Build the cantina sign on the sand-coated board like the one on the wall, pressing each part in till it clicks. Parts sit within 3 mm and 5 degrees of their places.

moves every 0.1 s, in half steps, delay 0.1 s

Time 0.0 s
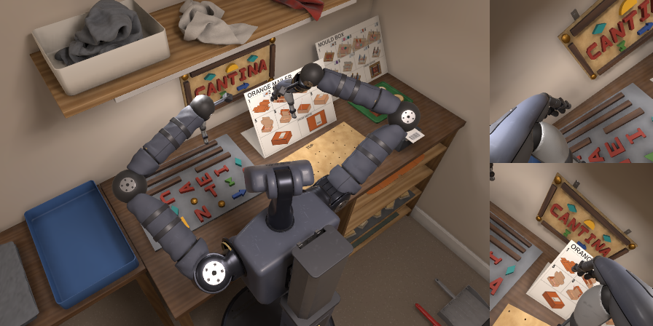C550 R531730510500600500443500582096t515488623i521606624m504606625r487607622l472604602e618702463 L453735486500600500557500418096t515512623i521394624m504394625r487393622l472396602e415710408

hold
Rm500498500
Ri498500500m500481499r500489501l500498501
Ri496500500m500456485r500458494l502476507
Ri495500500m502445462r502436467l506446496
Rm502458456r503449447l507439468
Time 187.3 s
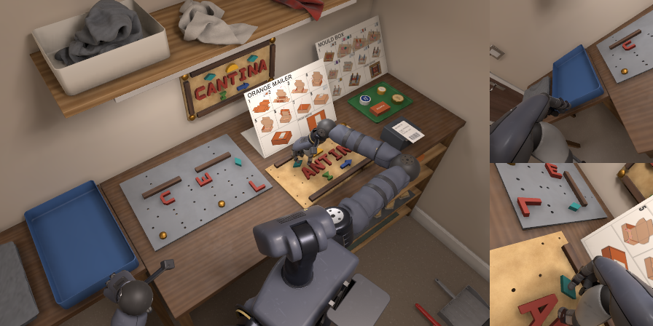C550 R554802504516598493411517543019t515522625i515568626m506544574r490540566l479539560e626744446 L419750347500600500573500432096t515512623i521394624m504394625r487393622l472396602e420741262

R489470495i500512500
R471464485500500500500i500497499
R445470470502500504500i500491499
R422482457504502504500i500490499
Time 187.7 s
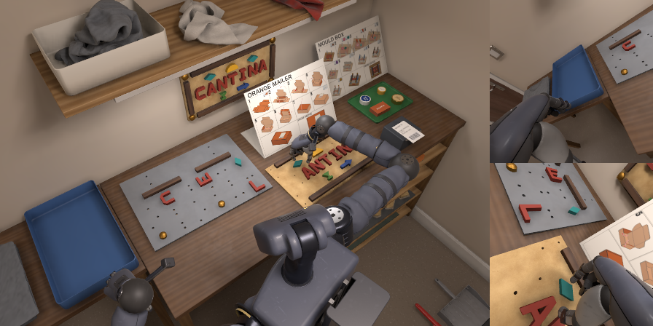C550 R552796503517598492412519543025t515522624i515582626m506544574r490540566l479539560e626744447 L419750348500600500573500432096t515512623i521394624m504394625r487393622l472396602e420741262

R411492452504502504500
R409498450501500506500
R409500450501500506500
R411500450503502506500
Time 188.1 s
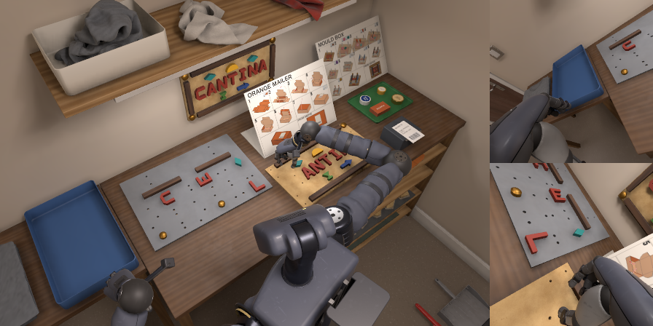C550 R534794493513599494411515544021t515522624i515573626m506544574r490540566l479539560e621746452 L419750347500600500573500432096t515512623i521394624m504394625r487393622l472396602e420741262

R411500450503502506500
R409502450501500506500
R409500450501500506500
R409500450503502506500
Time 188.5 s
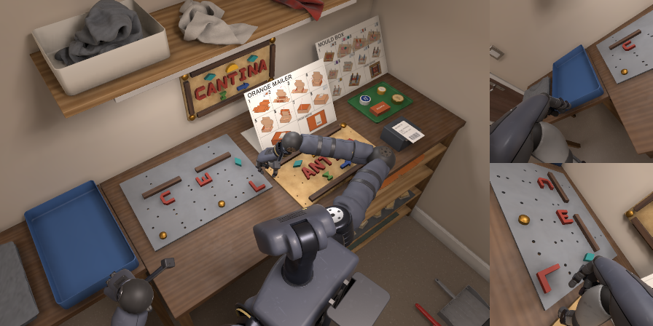C550 R514794482509599496411510545021t515522624i515572626m506544574r490540566l479539560e610751462 L419750347500600500573500432096t515512623i521394624m504394625r487393622l472396602e420741262

R409500448503502506500e419518543
R409500448503500506500
R411500450503500506500
R411502450501502506500
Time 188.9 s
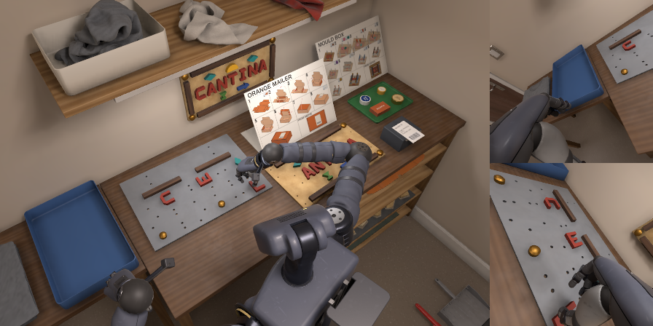C550 R494794471505600498411505545021t515522624i515572626m506544574r490540566l479539560e593755471 L419750347500600500573500432096t515512623i521394624m504394625r487393622l472396602e420741262

R411506450501502506500
R416512455504502504500
R439524465502500504500
R464532478
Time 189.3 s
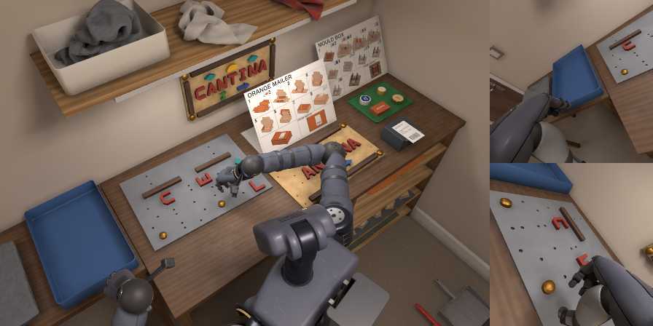C550 R475795461501600500412501547021t515522624i515572626m506544574r490540566l479539560e572760476 L419750347500600500573500432096t515512623i521394624m504394625r487393622l472396602e420741262

R485524490502500502500
hold
hold
hold
